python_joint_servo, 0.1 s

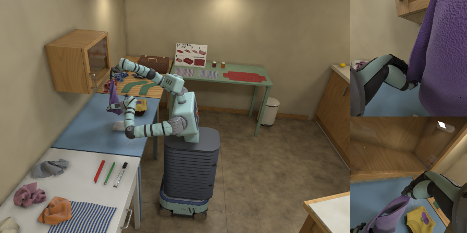R joints 131 35 -63 57 112 -140 150, 648 -80 421, 31 14 -94, 61 -79 9, 0, tips 10 41 103, 17 36 103, 3 43 107. L joints 88 30 -52 100 55 -119 158, 647 0 200, 58 -38 -72, -72 -64 -25, 21, tips 13 -22 104, 18 -56 105, 3 -55 105. Torso joints 150. Base. Camera 13 1626 1227, 6 -84 -54, -99 -10 5
right.servo_j([2.281, 0.605, -1.098, 0.995, 1.955, -2.450, 2.622])
right.gripper.move(0.000)
right.move_thumb(0.010, 0.041, 0.103)
right.move_index(0.017, 0.036, 0.103)
right.move_middle(0.003, 0.043, 0.107)
left.servo_j([1.528, 0.529, -0.902, 1.742, 0.954, -2.074, 2.753])
left.gripper.move(0.021)
left.move_thumb(0.013, -0.022, 0.104)
left.move_index(0.018, -0.056, 0.105)
left.move_middle(0.003, -0.055, 0.105)
torso.move(0.150)
base.move(0.000, 0.000, 0.000)

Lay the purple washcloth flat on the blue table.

right.servo_j([2.282, 0.605, -1.099, 0.994, 1.956, -2.451, 2.622])
right.move_thumb(0.018, 0.074, 0.082)
right.move_index(0.015, 0.017, 0.091)
right.move_middle(0.005, 0.026, 0.096)
left.servo_j([1.527, 0.529, -0.902, 1.744, 0.954, -2.075, 2.754])
left.gripper.move(0.013)
left.move_thumb(0.013, -0.026, 0.104)
left.move_index(0.018, -0.051, 0.105)
left.move_middle(0.003, -0.050, 0.105)
